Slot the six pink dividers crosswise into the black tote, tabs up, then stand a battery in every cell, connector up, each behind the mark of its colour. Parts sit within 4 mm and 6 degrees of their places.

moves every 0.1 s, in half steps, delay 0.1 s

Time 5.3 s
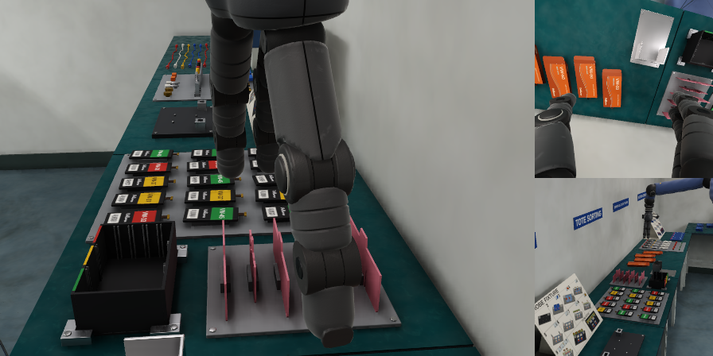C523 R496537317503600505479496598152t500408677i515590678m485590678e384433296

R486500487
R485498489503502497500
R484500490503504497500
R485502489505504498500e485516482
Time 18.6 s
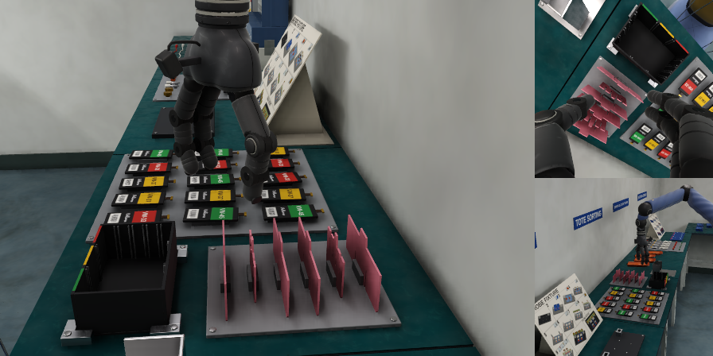C523 R481564400495600502434495575083t500441677i515546678m485546678e424454311

R508514503502470501500t500510500i500488500m500488500
R508516503499470502500t500512500i500488500m500488500
R506516502499470502500t500512500i500488500m500488500
R506514502502470501500t500512500i500488500m500488500e508502507
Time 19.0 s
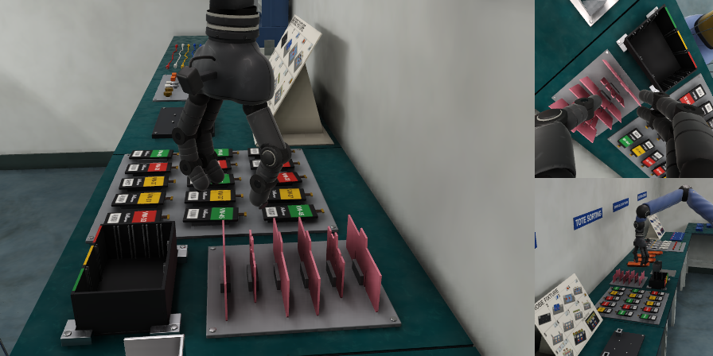C523 R483568400493600502419494558056t500454677i515532678m485532678e426455314

R506514500502470501500t500512500i500489500m500489500
R506514500502470501500t500512500i500495500m500495500
R508516503502470501500t500512500i500496500m500496500
R508516503502470501500t500512500
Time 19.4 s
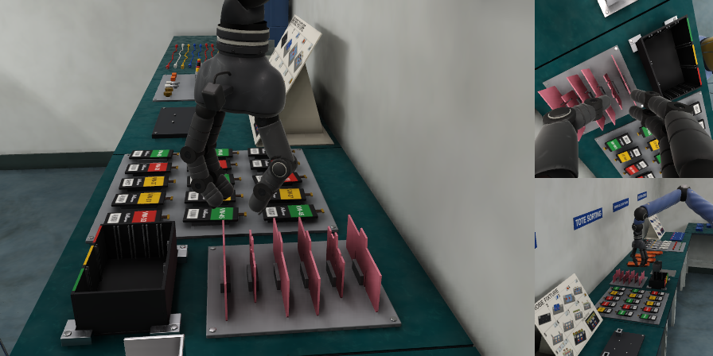C523 R485572400492600501408492538028t500469677i515519678m485519678e428455316

R506514502500470500500t500506498i500493498m500493498
R506514502500470500500t500503500i500499500m500499500
R506514502502470501500t500505499i500497499m500497499e510500514
R506516502502470501500t500511497i500494498m500494498
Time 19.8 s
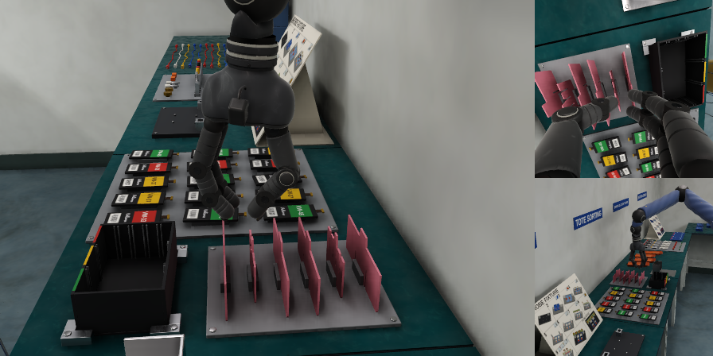C523 R487576400490600500401491514014t500479676i515515677m485515677e431455319

R508514503502470501500t500501500i500501500m500501500
R506514500500472500500i500504501m500504501e515518507
R504508501500482500500t500495502e512520502
hold
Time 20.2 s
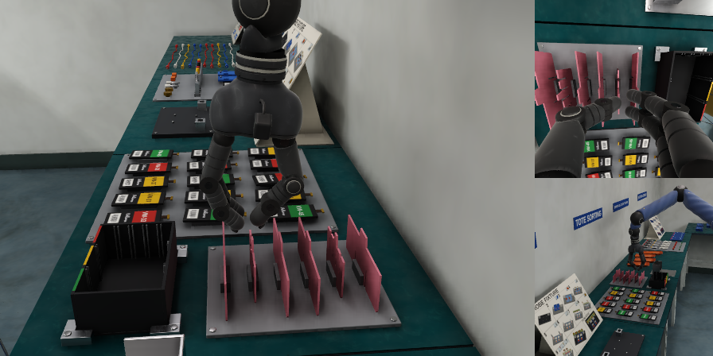C523 R489580400489599499401489493011t500482676i515516677m485516677e433457321

R497496501
hold
hold
hold
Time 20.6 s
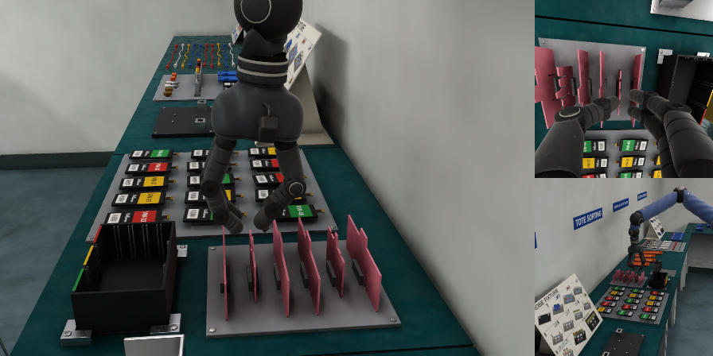C523 R489580400490599499401490492014t500481676i515517678m485517678e433457320

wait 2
R501510503t500504500i500496500m500496500
R503524503
R503530503t500502500i500499500m500499500
R499526502t500503499i500497499m500497499e510532495
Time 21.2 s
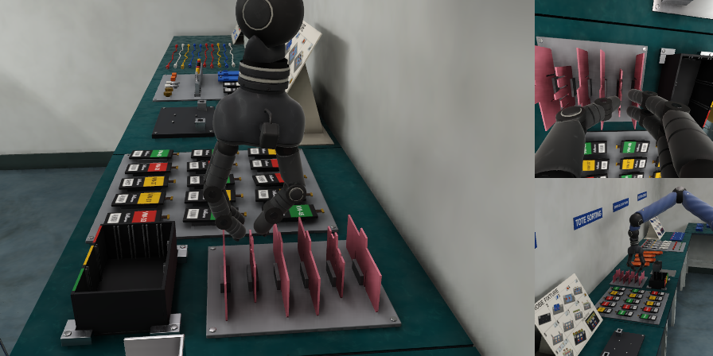C523 R490584400489599499401489492007t500484676i515514678m485514678e435459321

R497524501t500502500i500498500m500498500e511542491
R496524499t500504499i500497499m500497499e510538491
R497516501t500502501i500498501m500498501e508524496
R497508503t500503501i500496501m500496501
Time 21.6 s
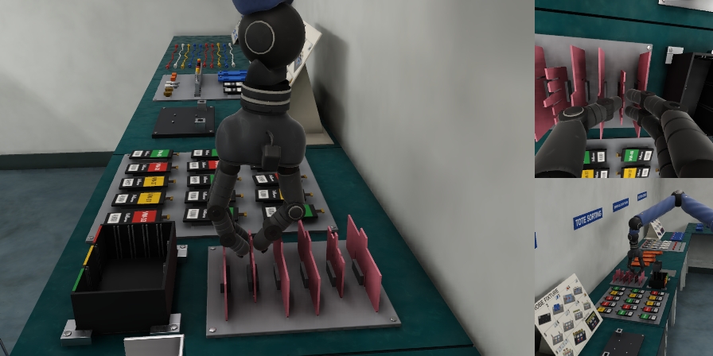C523 R490590400489599499401489492002t500487676i515512677m485512677e437465320

Rt500503501
Rt500501500i500499500m500499500
Rt500506497i500496498m500496498
R498492499t500511494i500492496m500492496
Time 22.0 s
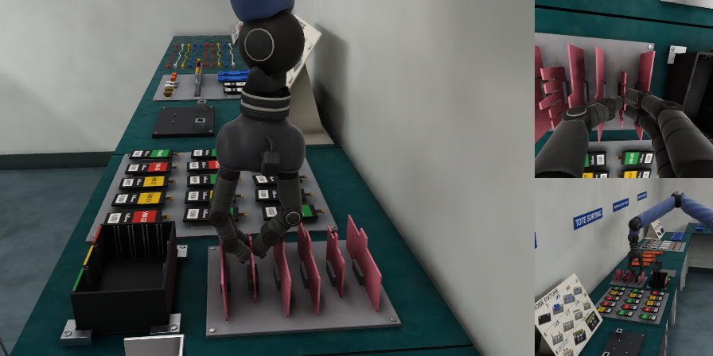C523 R490590400489599499401489492000t500488677i515510679m485510679e437466320

R497458501t500514493i500490495m500490495
R497420501
R493400502500502500500t500514494i500489496m500489496e479460495
R489404502500508500500e478460497
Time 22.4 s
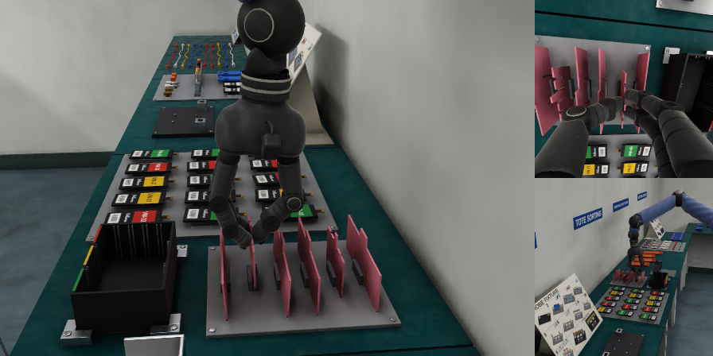C523 R490583400490599499401490492000t500489676i515509678m485509678e435463319

R480436504499520502500
R471476505499532502500
R465498503499538502500
R463500504500540500500
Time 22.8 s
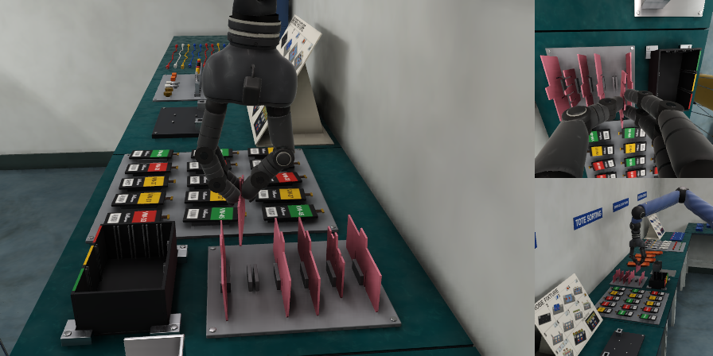C523 R485570400490599501401490509000t500489676i515509678m485509678e429459315

R462496506500540500500
R460496505500540500500e483514475
R461498504501540503500e483514475
R461498504501540503500e482518473
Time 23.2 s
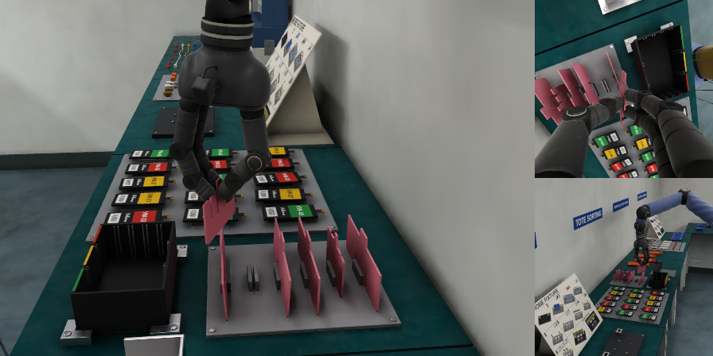C523 R479570401491600503407490534000t500489676i515509678m485509678e426461311

R463498504500538500500e484518473
R463498504500538500500e482518473
R462498506502540501500e482516477
R460500505501540503500e482522473
